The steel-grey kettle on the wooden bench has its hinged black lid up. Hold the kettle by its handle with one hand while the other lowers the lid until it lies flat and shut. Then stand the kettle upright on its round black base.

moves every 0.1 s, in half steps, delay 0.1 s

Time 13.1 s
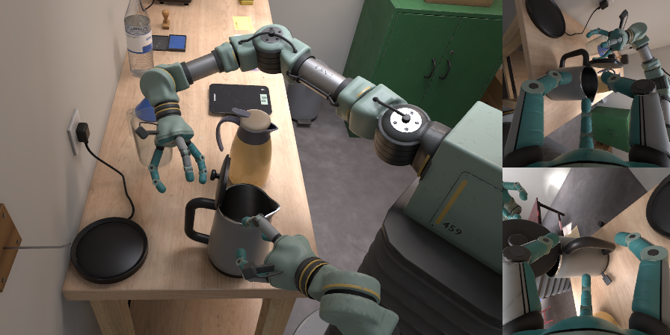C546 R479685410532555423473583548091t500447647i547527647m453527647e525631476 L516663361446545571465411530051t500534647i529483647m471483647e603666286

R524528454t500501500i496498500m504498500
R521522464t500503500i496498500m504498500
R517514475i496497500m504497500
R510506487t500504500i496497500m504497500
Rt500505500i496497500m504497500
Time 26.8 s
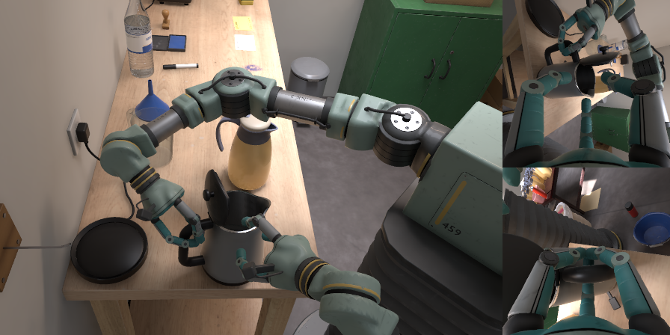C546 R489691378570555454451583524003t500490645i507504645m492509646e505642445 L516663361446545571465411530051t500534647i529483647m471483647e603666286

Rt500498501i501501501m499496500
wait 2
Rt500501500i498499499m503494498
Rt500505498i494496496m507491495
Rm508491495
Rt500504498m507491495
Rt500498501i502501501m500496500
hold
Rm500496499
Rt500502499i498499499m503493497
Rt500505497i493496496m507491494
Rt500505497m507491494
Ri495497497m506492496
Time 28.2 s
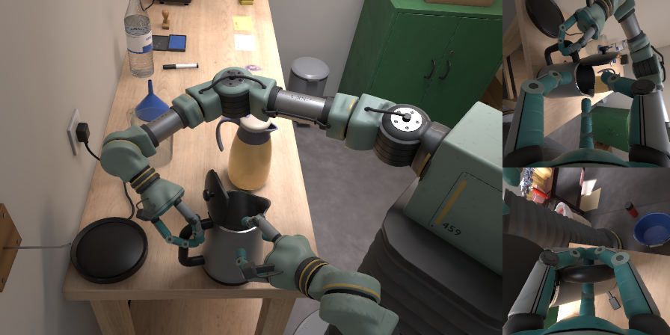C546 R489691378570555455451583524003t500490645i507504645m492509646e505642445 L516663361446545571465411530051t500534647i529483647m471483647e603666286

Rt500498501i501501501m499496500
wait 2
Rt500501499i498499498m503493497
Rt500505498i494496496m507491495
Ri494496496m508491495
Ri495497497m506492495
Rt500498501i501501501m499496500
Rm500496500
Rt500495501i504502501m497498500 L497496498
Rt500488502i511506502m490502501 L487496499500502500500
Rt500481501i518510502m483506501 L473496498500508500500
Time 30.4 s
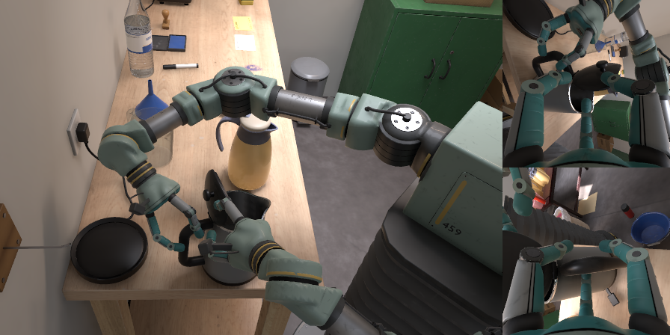C546 R484691380567555450453584528046t500469647i527516647m473515647e505642446 L501667374455546577468412534051t500534647i529483647m471483647e591660303

R489496507499508502500 L491502527
R495496504 L496502516
hold
hold
R504496500
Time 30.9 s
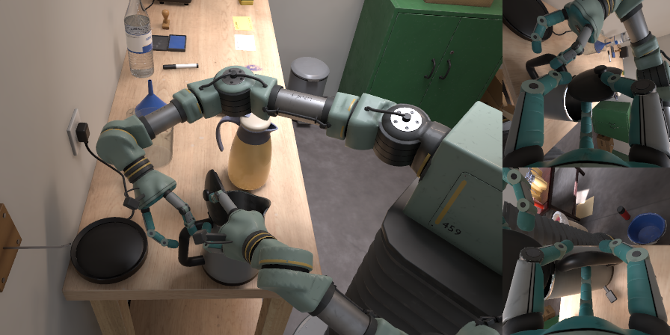C546 R482691381565555447453583530046t500469647i527516647m473515647e505642446 L500668377455546577468412534051t500534647i529483647m471483647e589660306

Re496496491
hold
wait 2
R504496500
hold
Rt500502500i498498500m502499500
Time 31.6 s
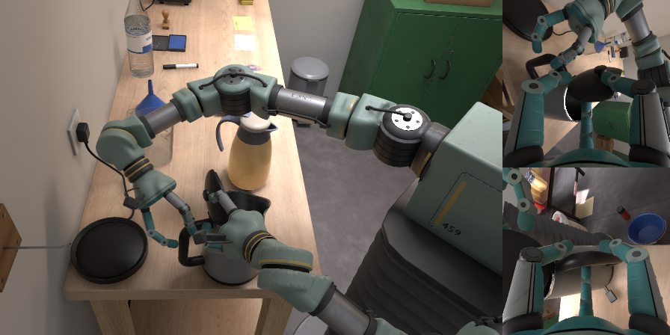C546 R482691381565555447453583530045t500469647i526515647m473515647e505641446 L500668377455546577468412534051t500534647i529483647m471483647e589660306

Rt500505500i495497500m504498500
Rt500505500m504498500
Rt500505500i495497500m504497500
Rt500505500i495497500m504497500
Rt500505500i495497500m504497500
Rt500505500i495497500m505498500
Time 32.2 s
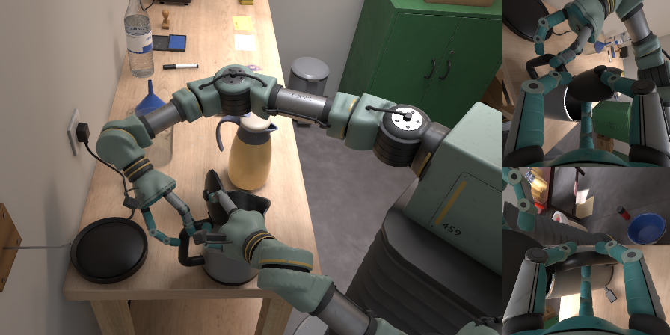C546 R482691381565555447453583530031t500477647i520511647m478512647e505641446 L500668377455546577468412534051t500534647i529483647m471483647e589660306

Rt500505500i495497500m501500500
Rt500501499i498499499m502499499
Rt500504498i494497497m507496497 L504496500
Rt500506497i491495495m511494495
hold
Ri492496496m510495496
hold
Rm509495496
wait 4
Ri492498496
hold
hold
L513498505
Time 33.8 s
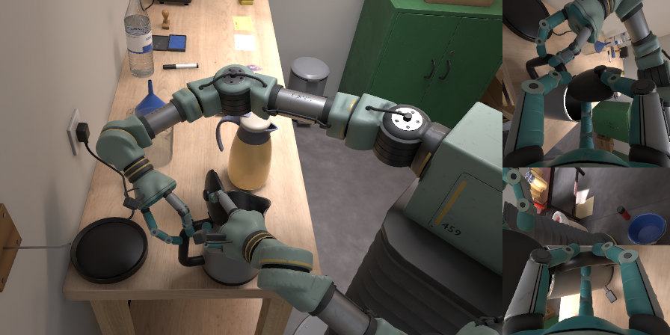C546 R482691381565555447453583530025t500481646i517509646m480511647e505642446 L500668377455546577468412534051t500534647i529483647m471483647e589660306

L523500508498500503500
L534504513497500505500
L539510516498500508500
L543520518497500510500
L545528519496500511500
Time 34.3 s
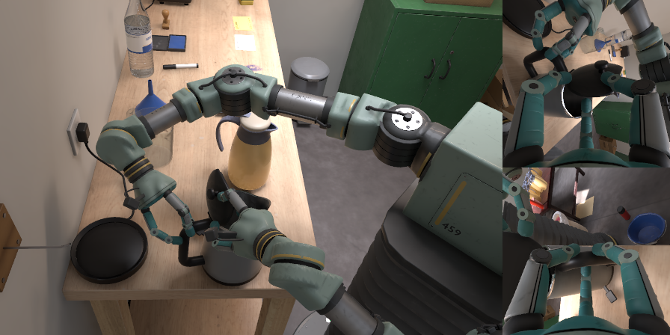C546 R482691381565555447453583530025t500481646i517509646m480511647e505642446 L505670380453545576471411535051t500534647i529483647m471483647e592664303

L543534513494500510500e523544492
L540532507495500509500
L536520489
L535504472500500504500
L534490462
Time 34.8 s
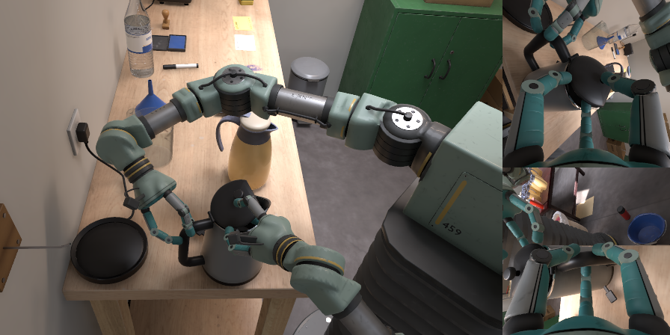C546 R482691381565555447453583530025t500481646i517509646m480511647e505641446 L513676380450545574476410538052t500534647i529483647m471483647e598672299

Ri491498497m510494496 L530484464
L520488477
hold
L507496500
hold
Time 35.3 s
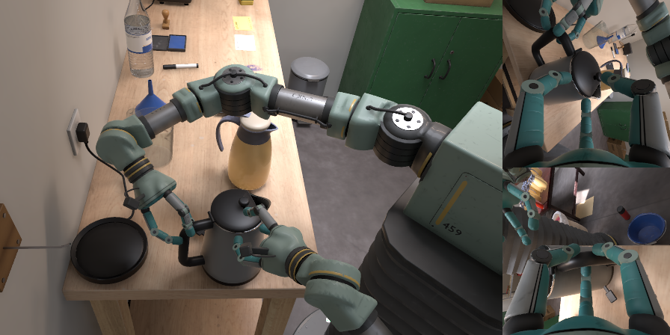C546 R482691381565555447453583530025t500481646i517510647m480511647e505641446 L516674375450544574477410537052t500534647i529483647m471483647e601672294

L504496500
hold
Rt500502499i496499498m505497498 L505492496t500508500i507496500m493496500
Rt500499500i499500500m501500500 L510484487t500516500i515492500m486492500
R500486507t500498500i501501500m499501500 L516474477t500517500i516491500m484491500
R492470514t500497500i502502500m498501500 L517464466500498500500t500512500
R487456523504504500500t500497500i503502500m497502500 L515454458498494503500
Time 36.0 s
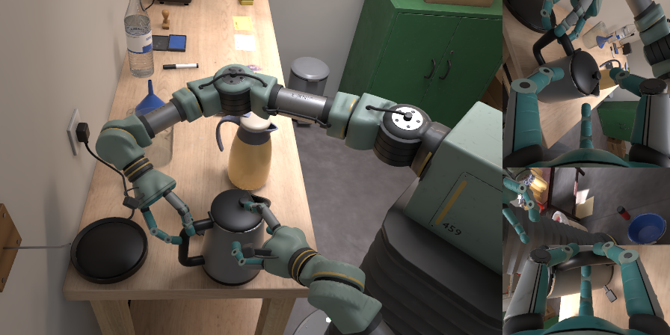C546 R481688383565555447453583530030t500478646i518511647m478513647e505641446 L518670371449544574477410537088t500552647i545474647m455474647e602671291

R490448526512508500500t500492500i508505500m493504500 L512446454496488507500
R497446526522512499500t500485500i515508500m487508500 L507446451493482508500
R506450522529516498500t500478500i520511499m482511499 L504448454494478510500
R512456519532520500500t500474500i523513499m478513499 L498454455494476510500
R519464515534522501500t500473500i524514500m476514500 L495458460494476510500
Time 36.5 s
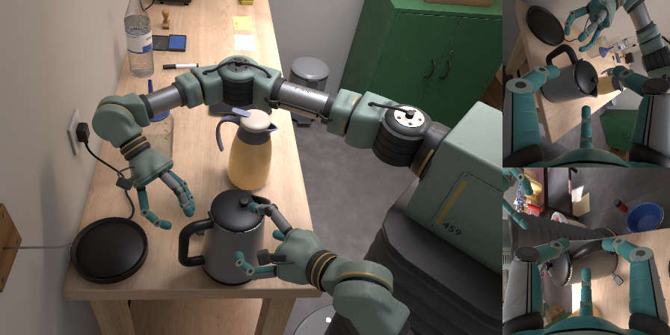C546 R480679387560562450457578546074t500455647i538522647m460523647e507637451 L518660361438543565477410538090t500553647i546474647m454473647e605665284

R524468514534524501500t500476500i525514500m475514500 L493462464494476510500
R528472511534524501500t500472500i525514500m479512501 L493464468494476510500
R531474511534526501500t500482500i517510500m484509499 L493466468493476512500
R533476507533526503500t500488499i510506499 L492466470493478512500
R533478507531528502500 L491470472492478509500
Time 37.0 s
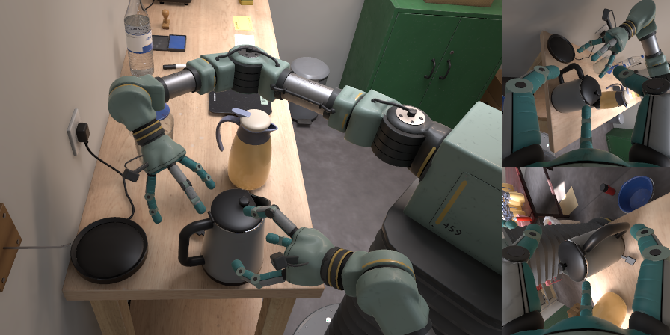C546 R485674390550576458469561573142t500419647i570540647m430541647e511634458 L515652353423541550478410538090t500553647i546474647m454473647e606661281

R535480507530528504500 L492472474493482508500
R535482507530528504500t500499500 L493476480496484507500
R538484506530530504500 L496482484497488505500
R539486504529530505500 L497486489498492503500
R539488504527530506500
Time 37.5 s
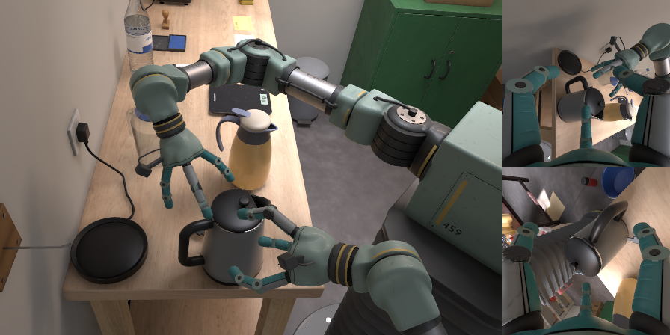C546 R491672392540585466484543589142t500418646i571541647m429541647e515633464 L513649349418539541477411539090t500553647i546474647m454473647e605658280

R539490504527530506500 L502494497499498502500
R537490503527532506500 L504496500
R537492503526532508500
R537494503526534508500
R537494503523534508500
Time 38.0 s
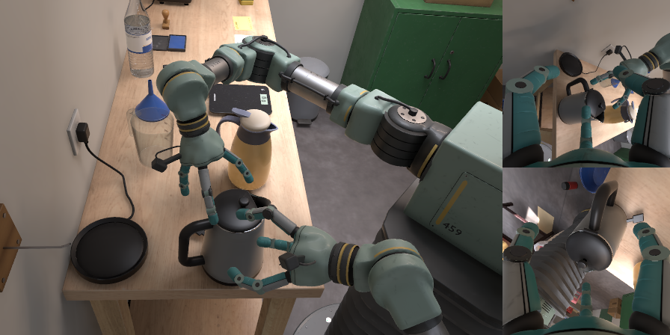C546 R498671393528593475504525597142t500418647i571541647m429541647e517633466 L513648348417539540477411539090t500553647i546474647m454473647e605658280

R537496503523534508500
R537498503522534510500
R536500502521534512500
R534502501521534512500
R532504500520534514500
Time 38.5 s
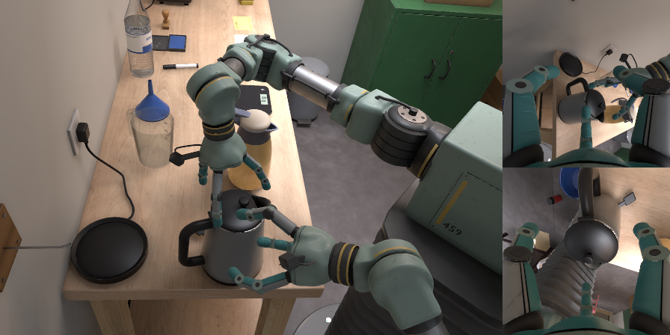C546 R505671394514598486530509595142t500418647i571541647m429541647e517633467 L513648348417539540477411539090t500553647i546474647m454473647e605658280

R530508501518534513500
R528510500517534514500
R523512500515532513500
R519512499512528511500
R512510500510524510500
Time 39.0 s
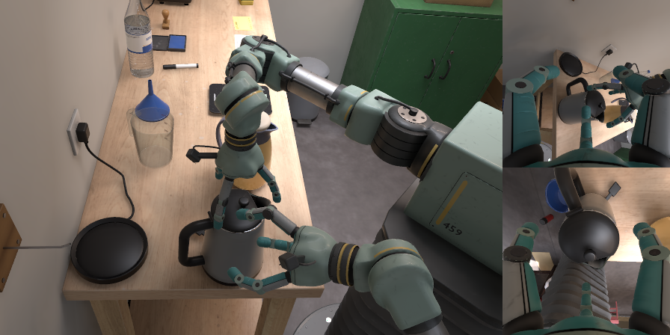C546 R510674394502600495551503586142t500418647i571541647m429541647e515632465 L513648348417539540477411539090t500553647i546474647m454473647e605658280

R509510501508518507500
R506506501506512506500
hold
hold
hold
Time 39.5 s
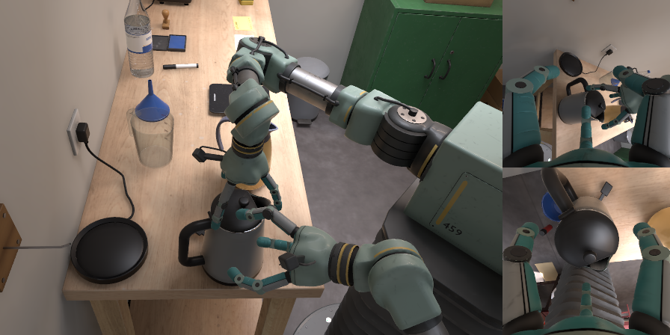C546 R510675394499600498557502582142t500418647i571541647m429541647e514632463 L513648348417539540477411539090t500553647i546474647m454473647e605658280

R503510499
R503524499
R502540501
R503548502
R503550502
R504546500
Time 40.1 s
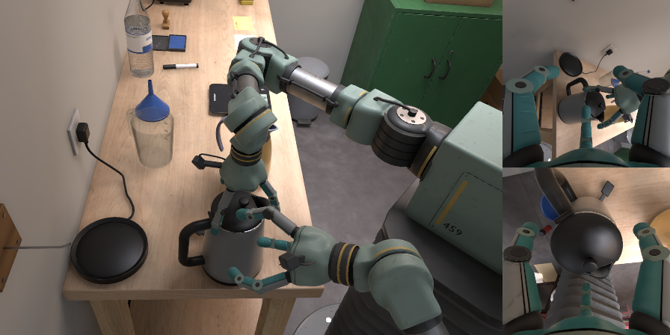C546 R510684394499600499557502582142t500418647i571541647m429541647e515633464 L513648348417539540477411539090t500553647i546474647m454473647e605658280

R504538500
R504528500
R502516501
hold
hold
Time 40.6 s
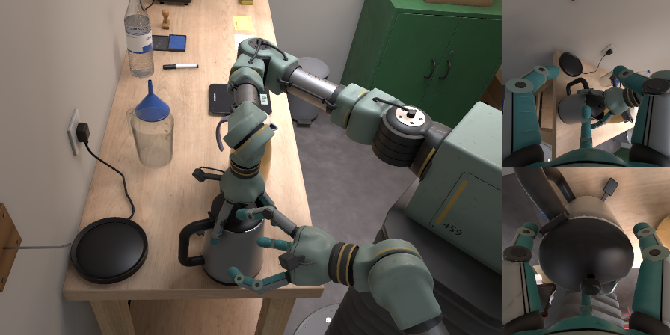C546 R510690394499600499557502582142t500418647i571541647m429541647e516634465 L513648348417539540477411539090t500553647i546474647m454473647e605658280

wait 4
R503498499
hold
hold
R503496499t500506500i495498500m504498500
hold
Ri496498500m504498500
Rt500503500i496498500m504498500
Rt500503500i496497500m504498500
Rt500503500m504498500
Rt500503500i497498500m503498500
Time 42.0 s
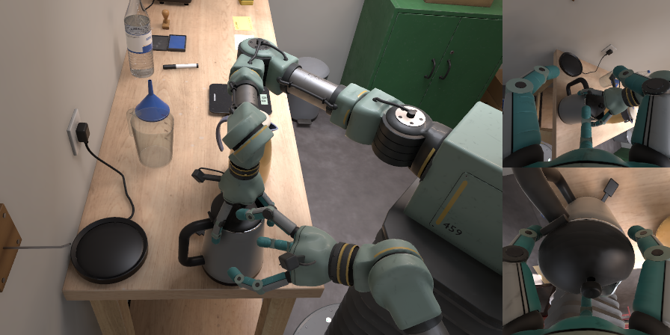C546 R510690394499600499557502582127t500427647i562535647m438536647e516634465 L513648348417539540477411539090t500553647i546474647m454473647e605658280

Rt500503500i496498500m503498500
Rt500503500i496498500m503498500
Rt500503500i496498500m503498500
Rt500503500i496498500m503498500
Rt500503500i501500500m503498500
Rt500503500m503498500
Ri494497501m505497501
Rt500513501i480489501m518490501
Rt500523501i467481499m531482499
Rt500527500i464479497m535480497
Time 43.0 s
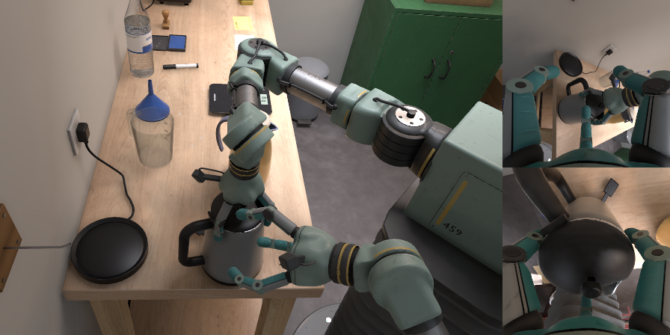C546 R510690394499600498557502582114t500434647i557533647m444532647e516634465 L513648348417539540477411539090t500553647i546474647m454473647e605658280

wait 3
R503494499
R503488499
R503480499
R503472499
R504466500
R505462499
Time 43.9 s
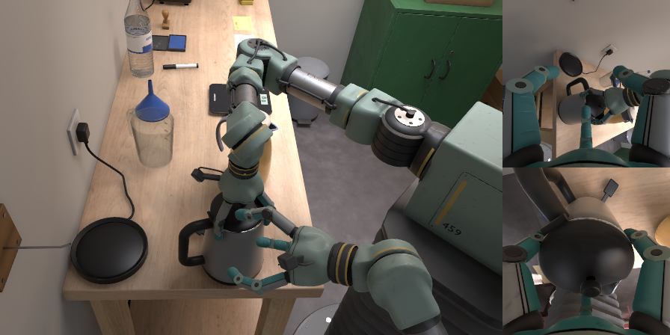C546 R509689394499600499557501582114t500435647i557533647m444532647e515634465 L513649348417539540477411539090t500553647i546474647m454473647e605658280

R507456500
R505460499
R504470500
hold
R504486500
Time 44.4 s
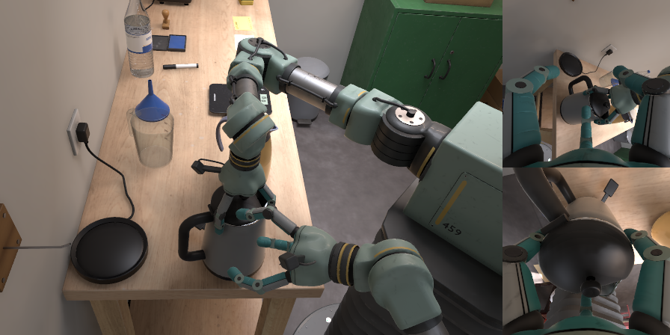C546 R510683394499600499557501582114t500435647i557533647m444532647e515633464 L513648348417539540477411539090t500553647i546474647m454473647e605658280

hold
hold
hold
hold
hold
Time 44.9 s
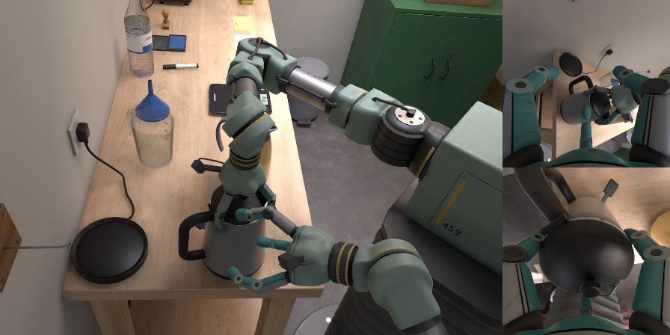C546 R510683394499600499557501582114t500435647i557533647m444532647e515633464 L513648348417539540477411539090t500553647i546474647m454473647e605658280

R504490500
hold
hold
R499484502498502503500
R495478501498506503500
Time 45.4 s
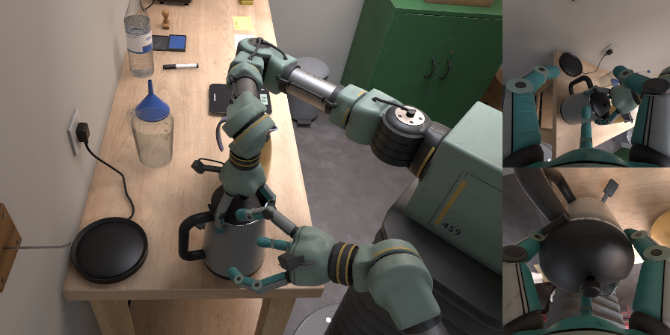C546 R509683394499600499557501582114t500435647i557533647m444532647e515633464 L513648348417539540477411539090t500553647i546474647m454473647e605658280

R486474504499514502500
R484472504499520502500
R477472508499528502500
R471470511501534503500
R464472514501538503500
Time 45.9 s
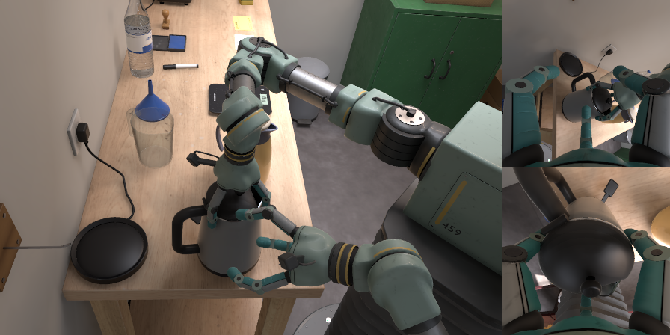C546 R505680395499600498567502574114t500435647i557533647m444532647e516633465 L513648348417539540477411539090t500553647i546474647m454473647e605658280

R462472515501540503500
R459474516499540502500
R455476514499538502500i466478497
R452476512499538502500
R450478511501538503500
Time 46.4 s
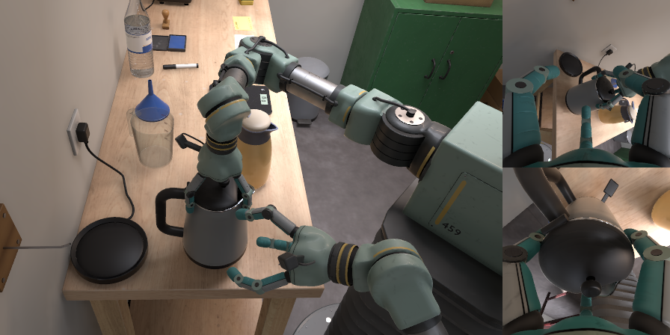C546 R495677398499600499585502552114t500435647i557532647m444532647e516633465 L513648348417539540477411539090t500553647i546474647m454473647e605658280

R449478508501540503500
R448480507501540503500
R444482505501538503500
R441482506501538503500
R441482503501538503500
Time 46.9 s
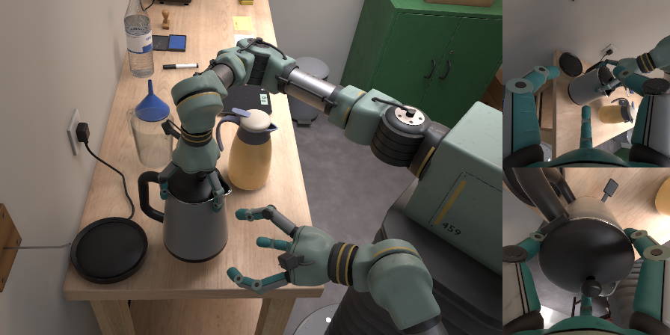C546 R483675400499600499597501525114t500434647i557532647m444532647e513633461 L513648348417539540477411539090t500553647i546474647m454473647e606658280

R439482502501540503500e480494466
R436484498501540503500e478494462
R435484497501540503500e477492459
R434486494501538503500i465480497m533480497e476492454
R434486494501538503500e473492450
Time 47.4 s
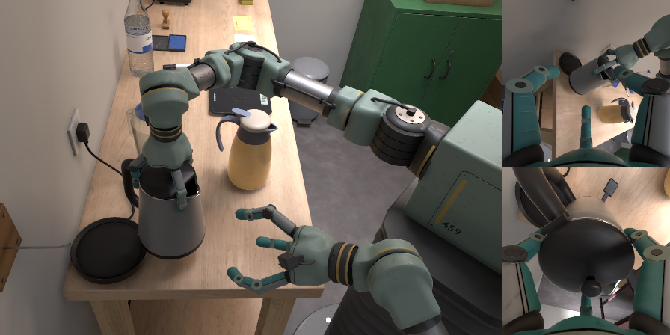C546 R468674400499600500600501496114t500434647i557532647m444532647e509632455 L513648348417539540477411539090t500553647i546474647m454473647e606658280

R433486492501538503500e474492448
R433486492501538503500
R433488489502538504500
R434490487502538504500
R435492485502540504500
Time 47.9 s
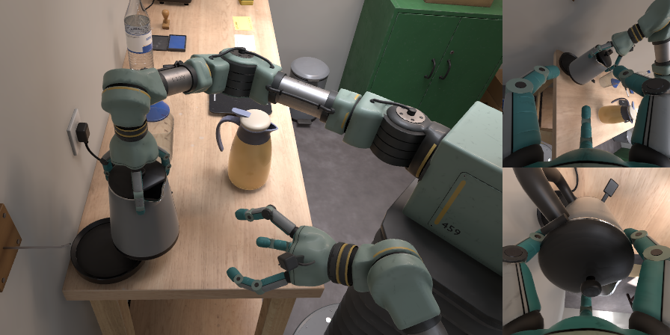C546 R451674397499600500594501465114t500434647i557532647m444532647e504630444 L513648348417539540477411539090t500553647i546474647m454473647e606658280

R437492485501540503500
R443496486501538503500
R451496486501536503500
R462498490502530504500
R473498491502526504500
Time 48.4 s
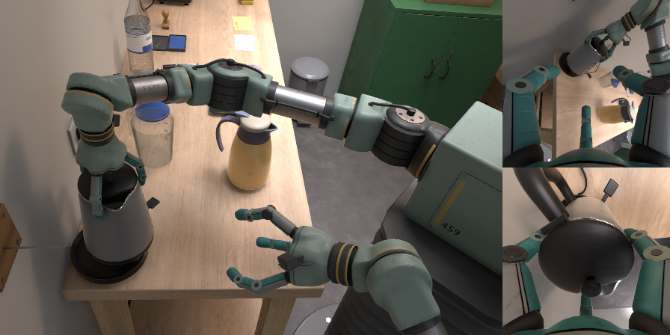C546 R438676394499600501580501441114t500434647i557532647m444532647e500630430 L513649348417539540477411539090t500553647i546474647m454473647e606658280

R483500493501518503500
R489502496501512503500
R498500496
hold
hold
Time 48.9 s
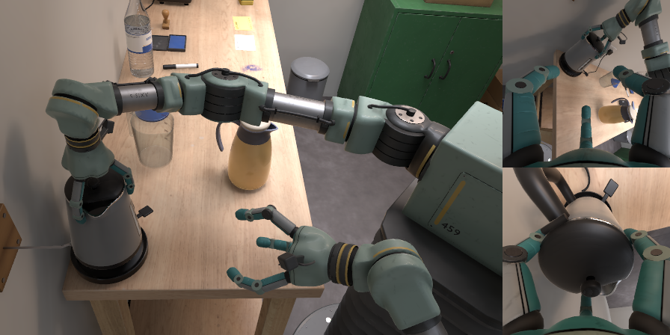C546 R434679393498600501575502434114t500434647i557533647m444532647e499631425 L513649348417539540477411539090t500553647i546474647m454473647e606658280

R507486500502500501500
hold
hold
hold
hold
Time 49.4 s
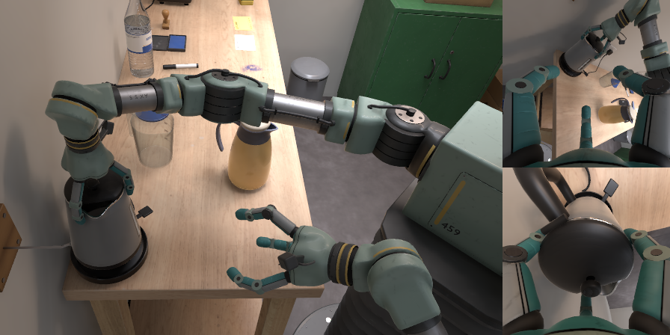C546 R434679393498600501575502433114t500434647i557533647m444532647e499630425 L513648348417539540477411539090t500553647i546474647m454473647e606658280

hold
R509484501i466478497m534481497
R511484502
hold
hold
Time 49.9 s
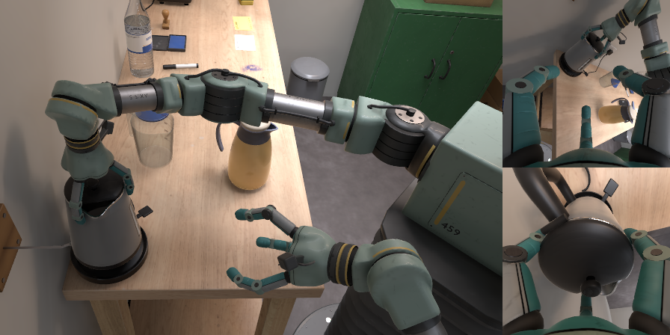C546 R434678393498600501575502434114t500434647i557532647m444532647e499630425 L513649348417539540477411539090t500553647i546474647m454473647e606658280

hold
R506494501
R505500503
R507510504
R507514504
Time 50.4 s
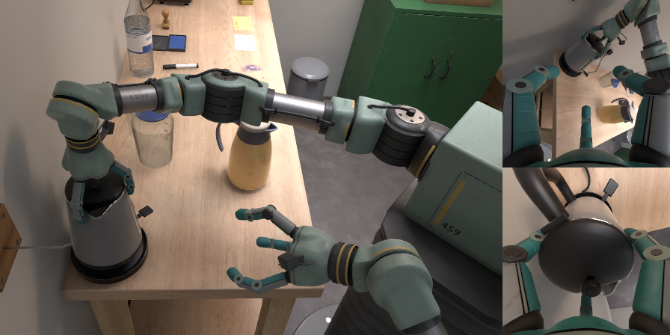C546 R434680394498600501575502434114t500434647i557532647m444532647e499631425 L513648348417539540477411539090t500553647i546474647m454473647e606658280

R508516502
R506514501502500501500
R506508501
R509504501
R507496500
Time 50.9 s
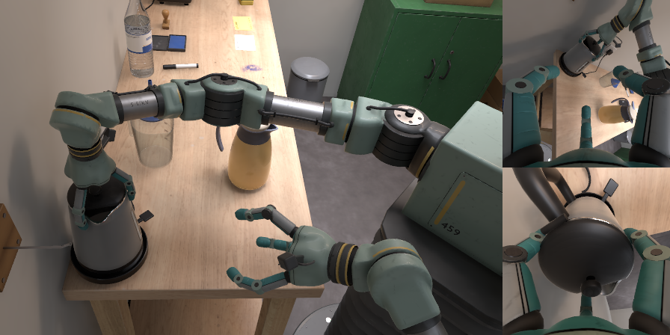C546 R434685394498600501575502433114t500434647i557532647m444532647e499634426 L513649348417539540477411539090t500553647i546474647m454473647e606658280

hold
hold
hold
Ri465479497m533480497
hold
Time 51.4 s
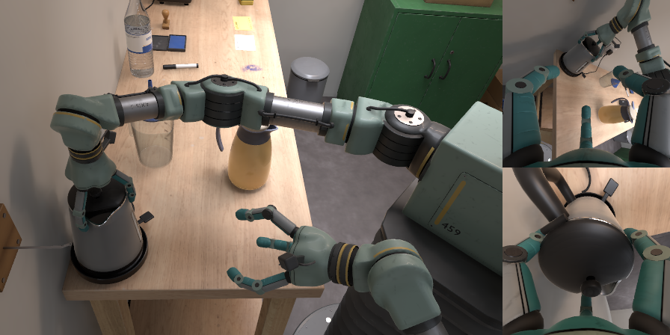C546 R434686394498600501575502434114t500434647i557532647m444532647e499634426 L513648348417539540477411539090t500553647i546474647m454473647e606658280

R508498502500500500500t500513501i482489501m517490501
Rt500501500i500499500m501500500
R508496502t500499500i501501500m499501500
Rt500498500i503501500m498502500
Rt500497500i503502500m498502500
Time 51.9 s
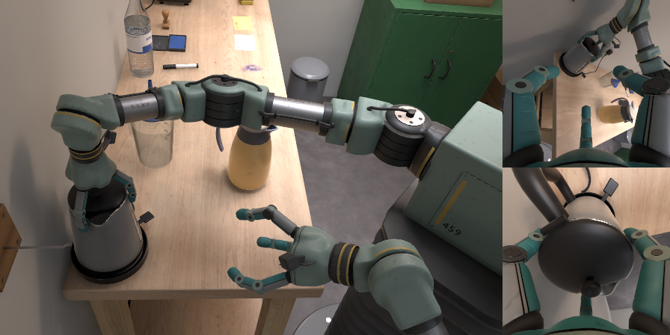C546 R434686394498600501575502434118t500432647i558533647m442533647e499634426 L513648348417539540477411539090t500553647i546474647m454473647e606658280

Rt500493500i507504500m494504500
Rt500487500i511507500m488507500
Rt500490500
Rt500494499
hold
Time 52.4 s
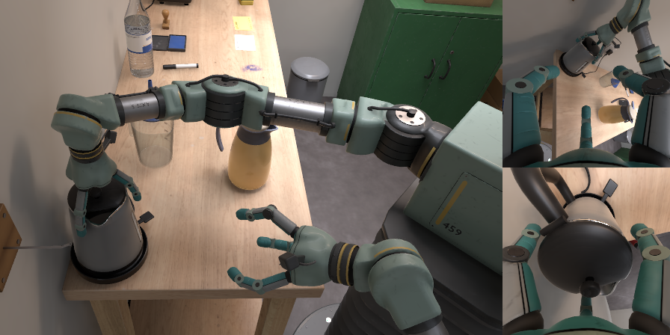C546 R435686394499600501575502433142t500419647i571540647m429541647e499634426 L513648348417539540477411539090t500553647i546474647m454473647e605658280

Rt500499500
hold
R504490500
R504476500
R507456500
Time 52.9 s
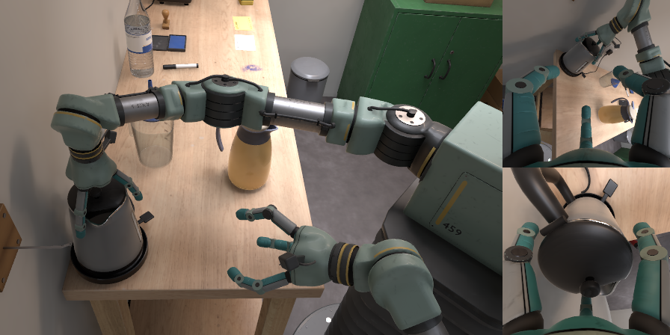C546 R434685394499600501575502433142t500418647i571541647m429541647e499634425 L513648348417539540477411539090t500553647i546474647m454473647e605658280

R509436501
R516414500
R525392501
R536388502500500507500e509444521
R545400505498500520500
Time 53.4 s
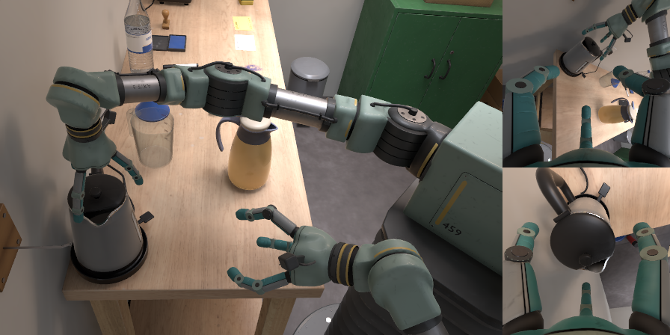C546 R437667394497600501575503434142t500418647i571541647m429541647e500625427 L513648348417539541477411539090t500553647i546474647m454473647e605658280

R549424507497500529500
R542446508496500530500
R535462504496500528500
R525474501497500521500
R519482499498500515500
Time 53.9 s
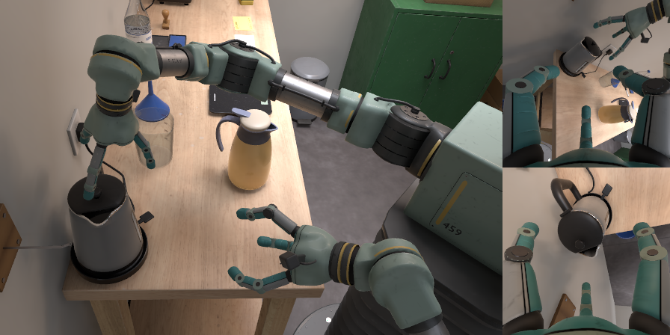C546 R444656395477597499573516433142t500418647i571541647m429541647e504624443 L513648349417539540477411539090t500553647i546474647m454473647e605658280

hold
hold
hold
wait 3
R502498501
hold
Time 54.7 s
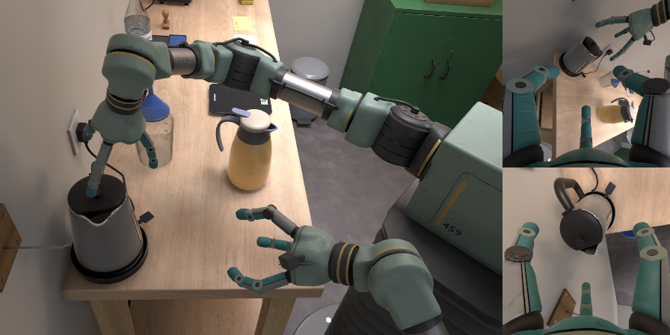C546 R445655395474597499572518433142t500418647i571541647m429541647e505625444 L513648348417539540477411539090t500553647i546474647m454473647e605658280

hold
R503496499
hold
hold
hold
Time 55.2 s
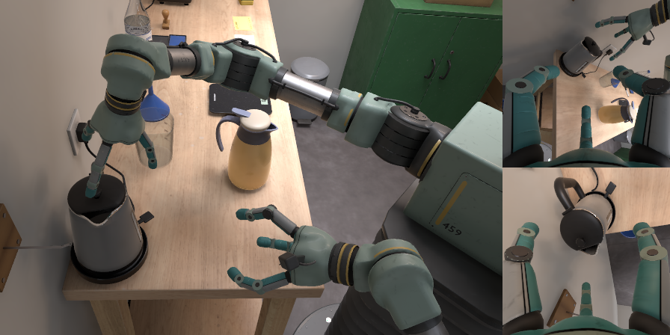C546 R445655395474597499572518433142t500418647i571541647m429541647e505625444 L513648348417539540477411539090t500553647i546474647m454473647e605658280

hold
hold
hold
hold
hold
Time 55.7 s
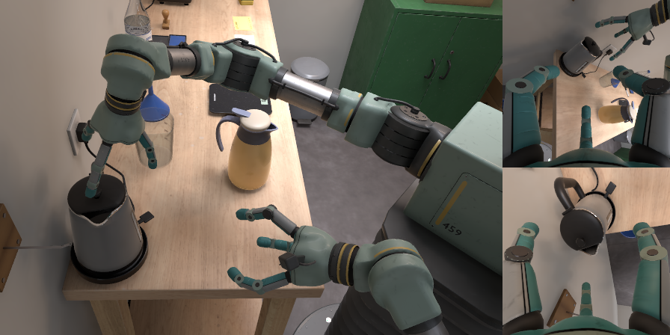C546 R445655395474597499572518433142t500418647i571541647m429541647e505625444 L513648348417539540477411539090t500553647i546474647m454473647e605658280

done
